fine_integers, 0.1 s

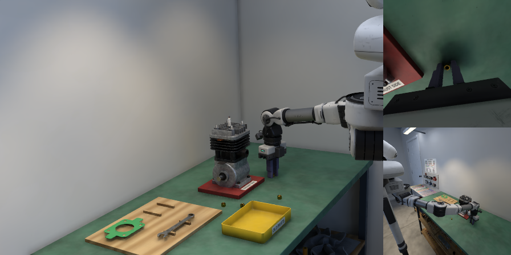R 717 -451 12, 0 0 -100, -25 -97 0, 22. Base. Camera -61 1241 680, 54 -80 -25, -84 -55 -6
71656,-45147,1205,-31158,4014,-79,2197,0,0,0

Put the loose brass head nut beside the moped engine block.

71701,-45235,1605,-31161,3970,-94,2704,1,-1,-1
